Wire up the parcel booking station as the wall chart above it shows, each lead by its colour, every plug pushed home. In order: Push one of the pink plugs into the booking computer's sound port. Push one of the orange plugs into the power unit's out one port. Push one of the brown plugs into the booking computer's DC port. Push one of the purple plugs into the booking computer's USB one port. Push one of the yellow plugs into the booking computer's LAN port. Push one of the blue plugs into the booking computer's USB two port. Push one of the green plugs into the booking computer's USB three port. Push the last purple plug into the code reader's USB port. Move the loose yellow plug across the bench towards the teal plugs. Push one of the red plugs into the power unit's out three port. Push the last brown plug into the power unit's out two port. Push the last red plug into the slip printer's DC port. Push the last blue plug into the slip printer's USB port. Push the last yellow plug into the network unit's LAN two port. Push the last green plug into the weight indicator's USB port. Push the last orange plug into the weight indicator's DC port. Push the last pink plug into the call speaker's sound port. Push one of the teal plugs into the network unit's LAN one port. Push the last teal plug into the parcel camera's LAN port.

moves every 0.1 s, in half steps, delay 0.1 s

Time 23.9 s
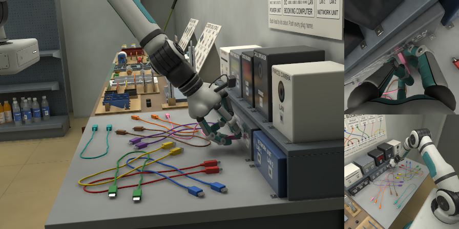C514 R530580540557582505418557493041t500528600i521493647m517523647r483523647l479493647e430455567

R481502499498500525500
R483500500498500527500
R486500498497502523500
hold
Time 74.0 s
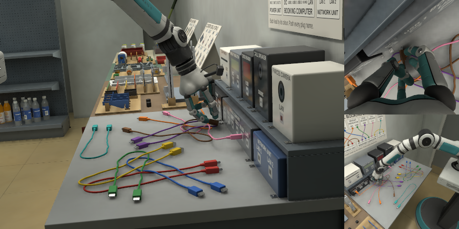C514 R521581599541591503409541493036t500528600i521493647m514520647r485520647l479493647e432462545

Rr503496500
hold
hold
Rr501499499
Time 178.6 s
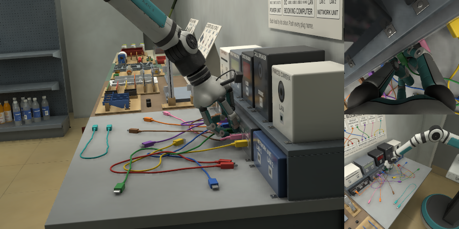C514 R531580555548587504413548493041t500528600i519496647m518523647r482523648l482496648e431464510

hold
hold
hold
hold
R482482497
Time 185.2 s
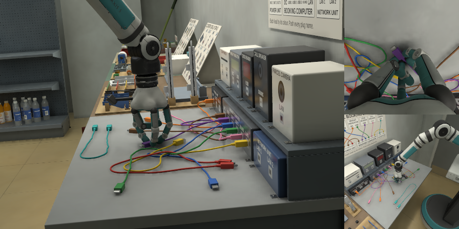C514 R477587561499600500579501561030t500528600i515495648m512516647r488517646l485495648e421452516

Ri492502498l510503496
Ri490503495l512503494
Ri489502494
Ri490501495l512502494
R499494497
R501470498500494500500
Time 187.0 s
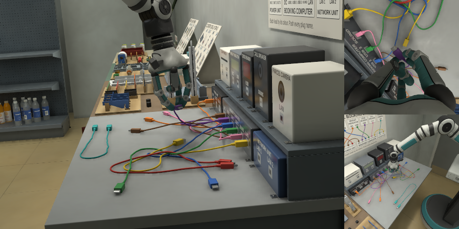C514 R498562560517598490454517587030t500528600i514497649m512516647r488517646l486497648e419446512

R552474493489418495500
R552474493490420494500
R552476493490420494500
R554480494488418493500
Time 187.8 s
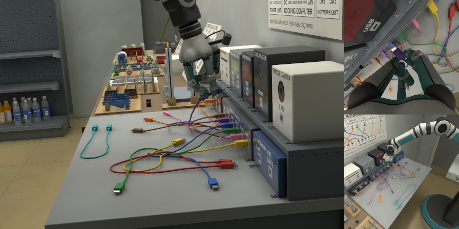C514 R522556559528596502404528496030t500528600i514497649m512516647r488517646l486497648e427453508

hold
hold
hold
hold
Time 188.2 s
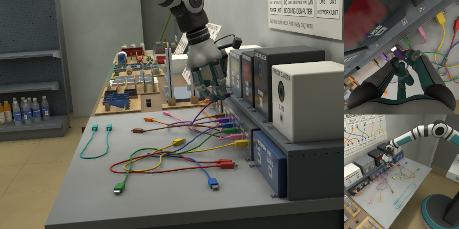C514 R524558559529596502405529492030t500528600i514497649m512516647r488517646l486497648e427454508

hold
hold
hold
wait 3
R507500499501500492500
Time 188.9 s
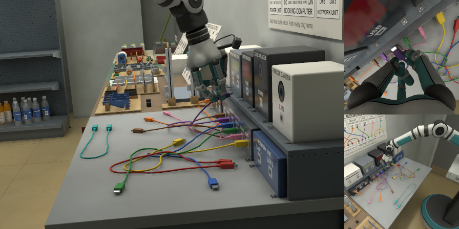C514 R524558559529596502405529492030t500528600i514497649m512516647r488517646l486497648e427454508

R517502500502500484500
R522502500502500479500
R522502500502500479500
R523500501
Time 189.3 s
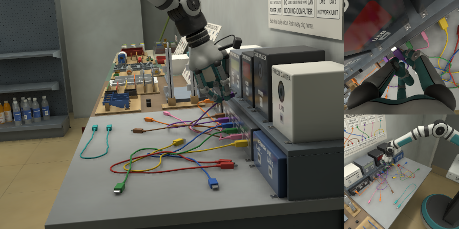C514 R529559560540592503409540492030t500528600i514497649m512516647r488517646l486497648e427454509

R523500501
R515498500501500498500
hold
hold
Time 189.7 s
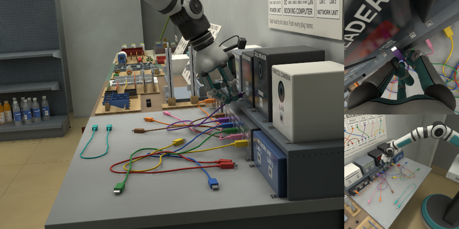C514 R533559560543590504410543493030t500528600i514497649m512516647r488517646l486497648e428456509

hold
hold
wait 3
R501498498
R507498499
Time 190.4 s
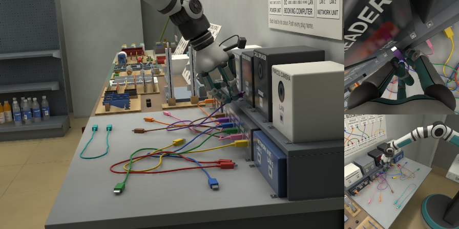C514 R533559560543590504410544493030t500528600i514497649m512516647r488517646l486497648e428457509

R511498500
R511498500
R507490499499498502500
R502484496
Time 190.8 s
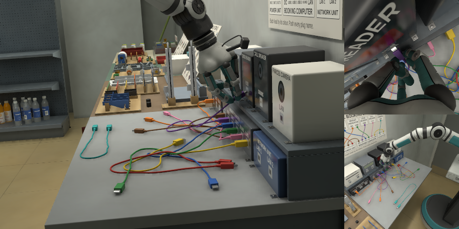C514 R535560561543590504410543492030t500528600i515498649m512516647r488517646l486498648e429459509

R502478496501500503500
R501478498500500504500
R501484498
hold
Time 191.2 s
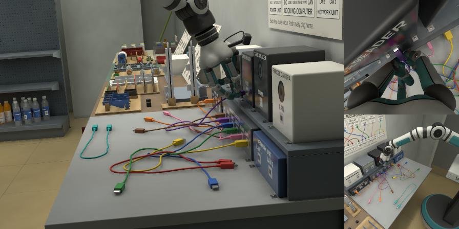C514 R535556561540591504409540492030t500528600i515499649m512516647r488517646l487499648e429459509

hold
hold
hold
hold
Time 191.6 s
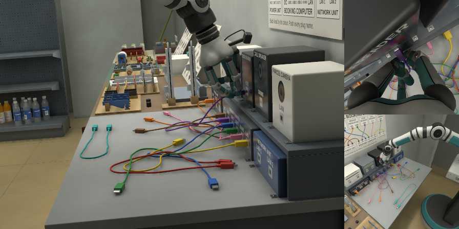C514 R535556561540592504409540492030t500528600i515499649m512516647r488517646l487499648e429459509

Ri496496498m498497500r503496501l503496499
Ri495492498r503496500l503492498
Rl503491499
Ri493493496m498497499l505492497
Ri491495496m497496498r503497499l508496496
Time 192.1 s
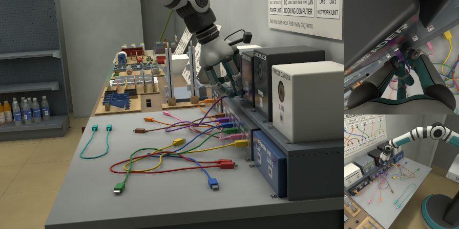C514 R535556560540592504409540492026t500528600i515494648m510514647r489514647l485493648e429459509

Ri488498495m497495498r504496499l510500495
hold
hold
Ri497504498m499500500r501500499l504506499
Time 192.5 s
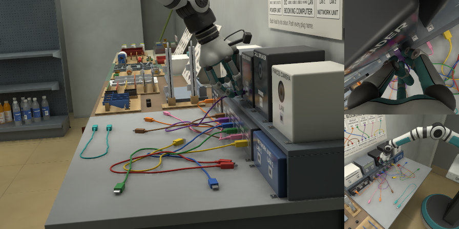C514 R535556560540592504409540492024t500528600i514493648m510513647r490513648l486492648e429459509

Ri495507497m499501499r501502499l505509498
Ri493509495r501503499l505511498
Ri490508493m498498497r501501498l508511495
Ri488505493m498494496r502496497l510508493
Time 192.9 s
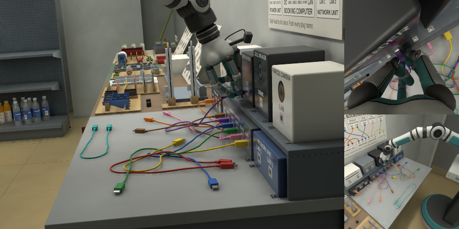C514 R535556560540591504409540492030t500528600i514499647m510517647r489518648l485500649e430459508

Ri488502493m497490495r503491495l511503494
hold
hold
R501496498i498497500m498496500r502494500l506495497
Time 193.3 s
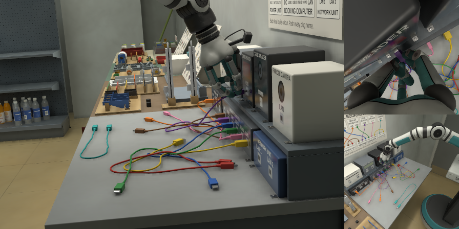C514 R535556561540591504409541492028t500528600i513497647m510515646r490516646l485499648e429459509

Ri497496500m497495500r501493500l507492497
R503498497i496496500m498494500r500493500l509493496
R507498499i493497498m497493499r501490498l511494495
R510498497i490498496m496493496r501490496l513497493
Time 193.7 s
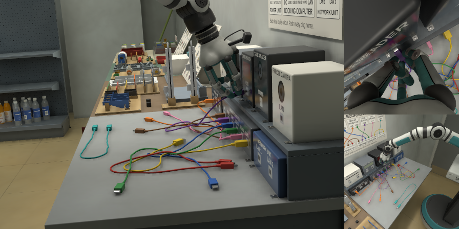C514 R535556561540592504409540491027t500528600i514495649m511514649r490515649l486494648e430459509

R512496498i488499494l514498493
R514492497
R516490498i497502498m498499498r500499498l502502500
Ri495502497m498500498r500499498l504504499
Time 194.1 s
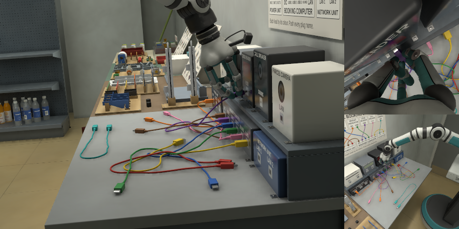C514 R535556560539592504409539491029t500528600i514496648m511516649r490516649l486496647e430461509

Ri494501496m497498497l507503498
Ri492499496m495494496r500490496l510499497
Ri491497496m494490495r500485495l512494496
Ri488495495r502488495l512494495
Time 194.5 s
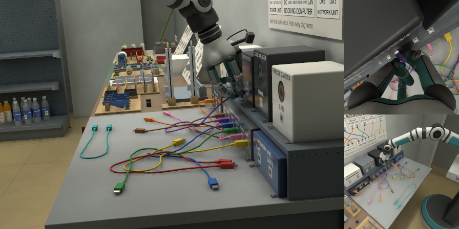C514 R536556560540592504409540491031t500528600i514498647m513519649r487514647l486501648e430461509

hold
Ri496498499l503493498
Ri494498499l502491499
Ri492498497l503491498
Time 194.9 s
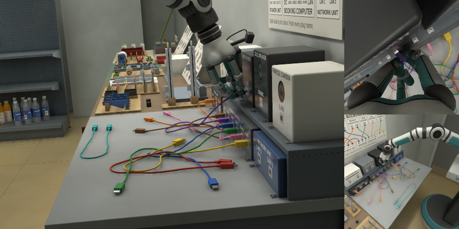C514 R536556560540592504409540491029t500528600i514496648m513518649r487511646l486497647e430461509

Ri490498496r502495497l506492498
Ri489498494r502494497l508494497
Ri489497494m494490495r501495497l510496497
hold
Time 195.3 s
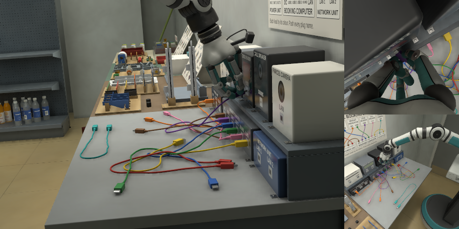C514 R536556560540592504409540491027t500528600i512496647m511519648r487507644l486493647e430461509

hold
hold
R506492500507506499500
R506492500512510498500i502501501l504505497
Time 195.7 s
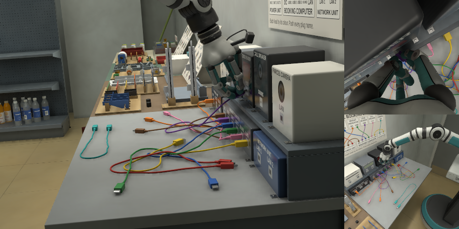C514 R536556560539592504408540493027t500528600i510496646m511519648r487506643l486493648e430461508

R506492500516512498500i503501502l506508496
R504494500516512498500i503501502l508510494
R504494500515514500500i502500502l510510494
R503494499515512500500i499499501l505503498
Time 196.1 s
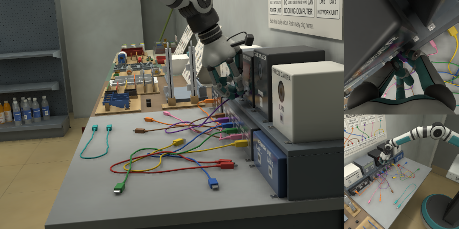C514 R537556561540591510408539506028t500528600i514497648m513520649r488508644l487497647e430459507

R503494497515512500500i498499499l503501498
R504494495515512500500i496499497l502500499
Ri497499498
Ri496499498l503500499
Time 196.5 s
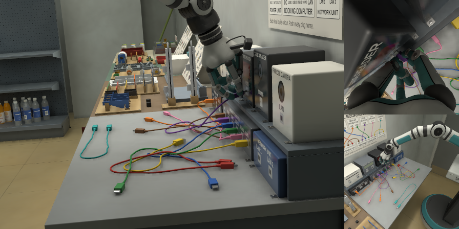C514 R537556560540591515409537516028t500528600i512496647m514520649r488508644l485496648e430457505

R504494500503502499500i496500497l505500498
Ri496501497l504500498
Ri497502498l505500498
Ri498503499l508500496
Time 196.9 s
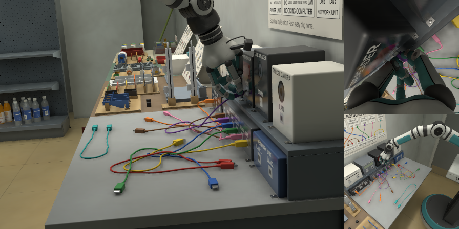C514 R537556560539591515409537516028t500528600i511496646m513520649r488508644l485496648e430457505

Ri499503500l510501495
hold
hold
R503494497
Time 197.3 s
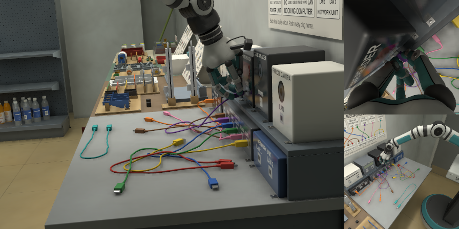C514 R537556561539591515409537516029t500528600i512496647m514520649r488508644l486496648e430457505

R502494496501500498500
R502496496
R502496494
R502496494
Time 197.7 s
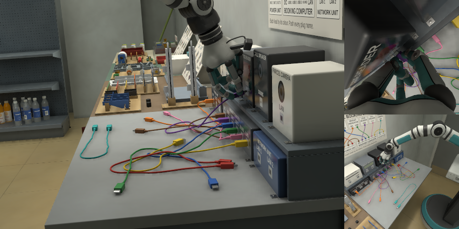C514 R537556560540591516409537516029t500528600i512496647m514520649r488508644l485496648e430456505

R502496494
hold
hold
hold
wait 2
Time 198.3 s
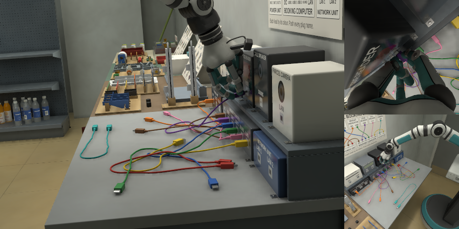C514 R537556560540590516409537516028t500528600i512496647m513519649r488508644l486496648e430456505

R503494497501500498500
R503490497502500496500
R503488497500500494500
R504486500501502492500
R504486500500502489500
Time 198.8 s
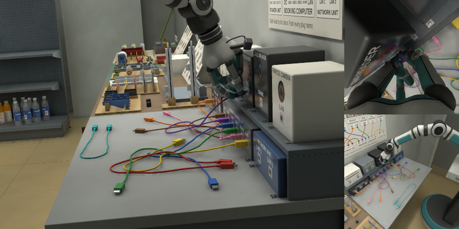C514 R537555560541590516409539516028t500528600i512497647m513520649r488507643l486495648e430455505

R506486500501500487500i500498500l499502500
hold
R506492502502500494500i501499501
hold
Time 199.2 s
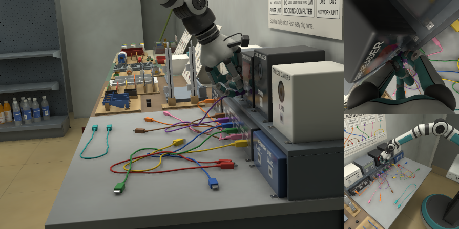C514 R537554559546587516411544516029t500528600i511496646m513521649r487507644l491494646e429453505

hold
R499498497500500500500
hold
hold
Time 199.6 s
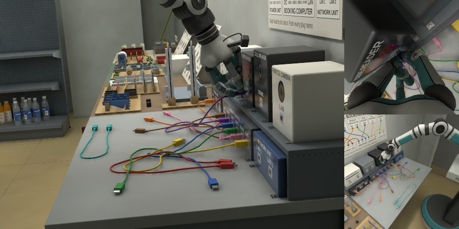C514 R537554559546588515411543516027t500528600i511497647m512519648r487507644l490494646e429453505

R502494501
hold
hold
hold
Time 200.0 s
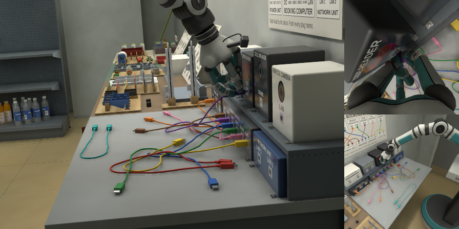C514 R536554559546588515411543516027t500528600i511497647m512518648r487507644l490494646e429453505

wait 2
R504492500502500496500
R506490500502500494500
R507488503501500492500
R507490503501500492500
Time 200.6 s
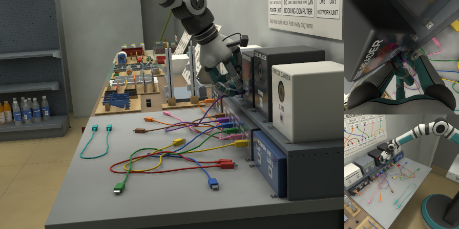C514 R537553559548587516412545517028t500528600i511497647m512520649r487507644l490494646e428452505

R507492503
hold
R506494500502500496500
hold
hold
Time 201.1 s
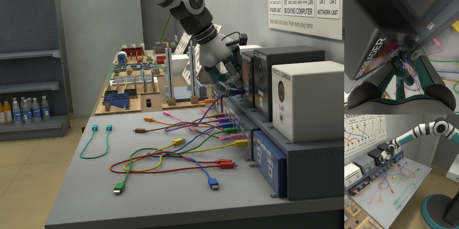C514 R537553560549586516413546517029t500528600i511497647m513521649r487507644l490494646e428452505

hold
hold
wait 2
Ri506498500m497492498r500511502l494500500
Rm499493500r501509501
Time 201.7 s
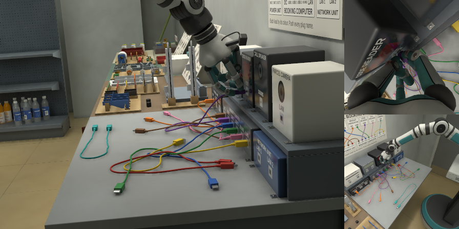C514 R537553560549586516413546517029t500528600i512497647m513521649r487507644l490494646e428452505

Rr500509501l494500500
Ri506498500m497492499r496508502l494499500
Ri506498500m496491498r495507502l494498500
Ri506498500m496492499l494498501
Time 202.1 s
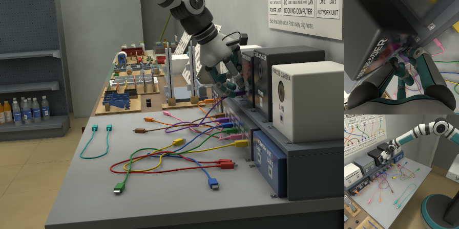C514 R537553560549586516413547517038t500528600i518494647m517524653r486519646l482494646e428452505

Rm497492499
Ri502499500
Rm497492498r500501500
Rm497492499l499500500
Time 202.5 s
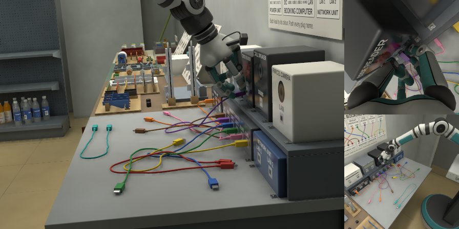C514 R537553560549586516413547517042t500528600i523493647m518525654r483522647l478493647e428452505

Rm498492499
Rm498493499
hold
Rm497493499
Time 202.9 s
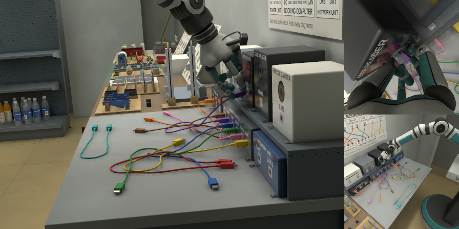C514 R538553560549585516413547517043t500528600i523492647m520526655r483523647l477493647e428452505

Rm498493499
R500498500498498499500m498493499
R500500500496496498500m498493499
R500500500494496500500
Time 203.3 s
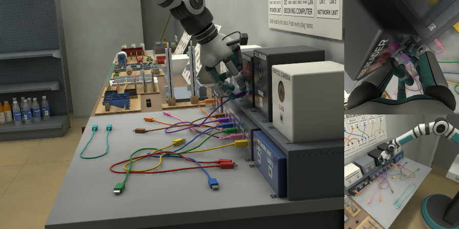C514 R537553560549586515413547516044t500528600i523492647m521526656r483523647l477493647e428452505

R498498499494496500500
R498498499496496498500m498494499
R498498499498496499500
hold
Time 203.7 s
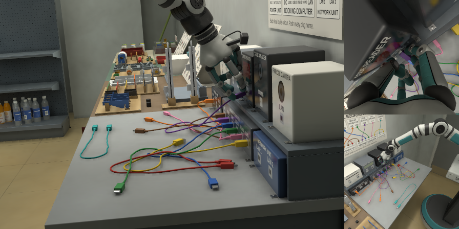C514 R537553560549586514413548511044t500528600i523492647m521525656r483523647l477493647e428453506

Rm498494500
hold
Rm498494499
hold
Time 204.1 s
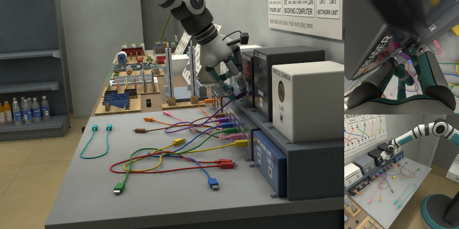C514 R537554560549586514413547511044t500528600i523492647m522525657r483523647l477493647e428453506

Rm498494499
hold
Rm498494499
hold
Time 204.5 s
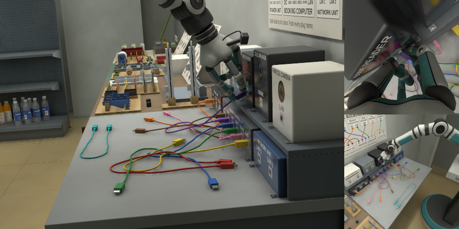C514 R537554560549586514413547511044t500528600i523492647m522525657r483523647l477493647e428453506

Rm498494499
hold
Rm498494499
R497494501498500499500
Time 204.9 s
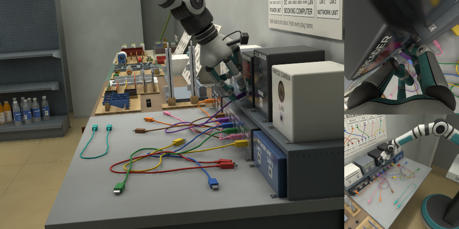C514 R537554560549586514413547511044t500528600i523492647m523525657r483523647l477493647e428453506

R498490504496498498500m498494499
R498488506494496498500m498494499
R498488506494496498500
R498490506496496498500m498493499
